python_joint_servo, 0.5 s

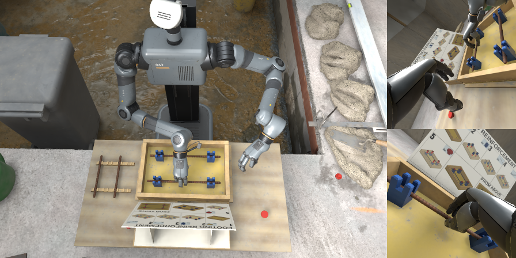R joints 25 13 -56 98 -20 -77 69, 557 44 232, 26 1 -96, 96 -3 26, 12, tips 17 31 124, 25 60 125, 6 60 124, -14 43 56. L joints -18 61 16 127 84 -51 -40, 500 343 339, 39 -4 -92, -58 77 -28, 66, tips 17 -5 124, 27 -88 125, 6 -88 125, -13 -40 66. Torso joints 584. Base. Camera 966 120 1609, -45 -2 -89, -3 100 -1
right.servo_j([0.434, 0.219, -0.979, 1.710, -0.350, -1.345, 1.197])
right.gripper.move(0.012)
right.move_thumb(0.017, 0.031, 0.124)
right.move_index(0.025, 0.060, 0.125)
right.move_middle(0.006, 0.060, 0.124)
right.move_ring(-0.014, 0.043, 0.056)
left.servo_j([-0.306, 1.062, 0.287, 2.215, 1.467, -0.890, -0.700])
left.gripper.move(0.066)
left.move_thumb(0.017, -0.005, 0.124)
left.move_index(0.027, -0.088, 0.125)
left.move_middle(0.006, -0.088, 0.125)
left.move_ring(-0.013, -0.040, 0.066)
torso.move(0.584)
base.move(0.000, 0.000, 0.000)

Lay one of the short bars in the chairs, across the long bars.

right.servo_j([0.458, 0.273, -0.884, 1.912, -0.220, -1.431, 1.018])
right.gripper.move(0.023)
right.move_thumb(0.017, 0.027, 0.123)
right.move_index(0.025, 0.067, 0.125)
right.move_middle(0.006, 0.066, 0.124)
right.move_ring(-0.013, 0.040, 0.066)
left.servo_j([-0.306, 1.063, 0.287, 2.218, 1.464, -0.890, -0.695])
left.move_thumb(0.016, -0.005, 0.124)
